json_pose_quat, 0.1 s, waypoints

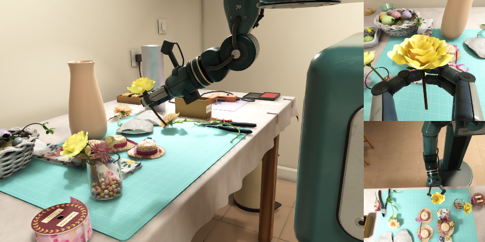R 534 -223 909, 87 14 -48, 14 -99 -2, 0, tips 0 -9 107, 10 6 109, -10 6 109. Camera 138 290 1055, 49 -82 -28, -86 -51 -3
{"arm": {"position": [0.534, -0.223, 0.909], "rotation": [0.047, -0.858, -0.056, -0.509], "gripper": 0.000, "thumb": [0.000, -0.009, 0.107], "index": [0.010, 0.006, 0.109], "middle": [-0.010, 0.006, 0.109]}}

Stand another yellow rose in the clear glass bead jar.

{"arm": {"position": [0.552, -0.132, 0.908], "rotation": [0.062, -0.768, -0.051, -0.635], "thumb": [0.000, -0.005, 0.105], "index": [0.010, 0.003, 0.107], "middle": [-0.010, 0.003, 0.107]}}
